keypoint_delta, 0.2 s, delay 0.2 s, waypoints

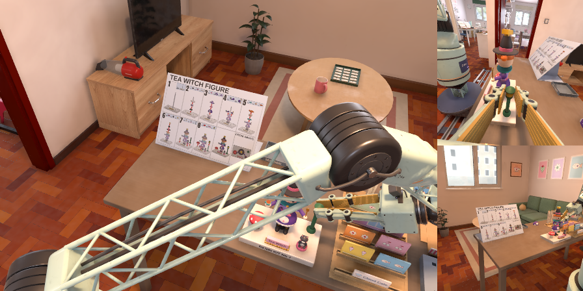R 341 807 640, -82 47 33, 38 2 92, 27. Camera 956, 2 66 75, 100 -3 0

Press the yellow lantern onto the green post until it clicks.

R500504500504500509497500491
